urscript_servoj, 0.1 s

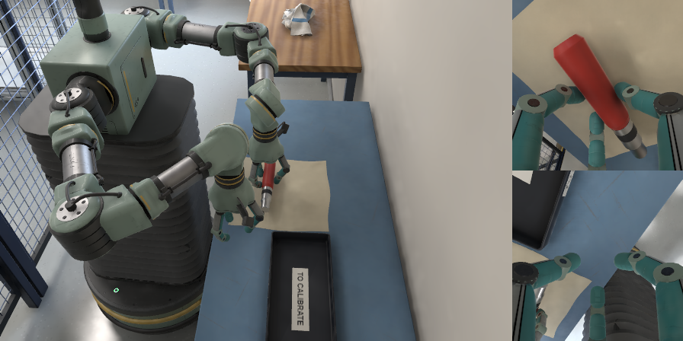R joints 98 68 -87 114 -125 121 3, 420 -371 902, 1 0 -100, -100 -2 -1, 43, tips 0 -30 146, 26 15 146, -26 15 146. L joints 93 -9 -94 74 -119 105 50, 464 -145 834, 0 0 -100, 100 1 0, 34, tips 0 29 148, 19 -13 145, -19 -12 145. Torso joints 248. Base. Camera 557 -966 1661, -10 71 -69, 99 12 -2
servoj([1.7100, 1.1900, -1.5188, 1.9851, -2.1879, 2.1185, 0.0584]) # right
rq_move(177) # right
set_thumb([0.000, -0.030, 0.146]) # right
set_index([0.026, 0.015, 0.146]) # right
set_middle([-0.026, 0.015, 0.146]) # right
servoj([1.6150, -0.1608, -1.6381, 1.2872, -2.0838, 1.8294, 0.8788]) # left
rq_move(195) # left
set_thumb([0.000, 0.029, 0.148]) # left
set_index([0.019, -0.013, 0.145]) # left
set_middle([-0.019, -0.012, 0.145]) # left
set_torso([0.248])
set_base([0.000, 0.000, 0.0000])

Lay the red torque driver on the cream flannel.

rq_move(176) # right
set_index([0.026, 0.015, 0.147]) # right
set_middle([-0.026, 0.015, 0.147]) # right
servoj([1.5926, -0.1610, -1.6485, 1.2846, -2.0961, 1.8121, 0.8934]) # left
rq_move(221) # left
set_thumb([0.000, 0.010, 0.140]) # left
set_index([0.016, 0.000, 0.141]) # left
set_middle([-0.015, 0.001, 0.141]) # left
set_base([0.000, 0.000, -0.0001])
